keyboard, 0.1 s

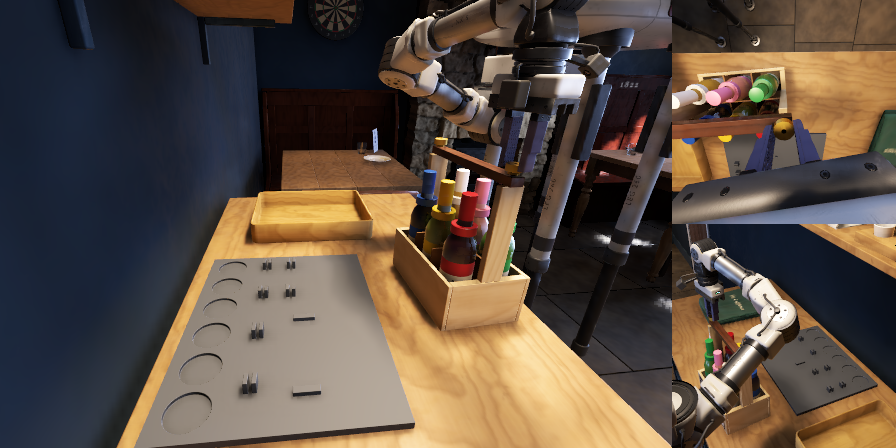R 276 114 510, 0 100 0, 35 0 -94, 27. Base. Camera 427, 1 40 92, 100 -2 0

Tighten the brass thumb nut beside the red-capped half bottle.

> e12 x27
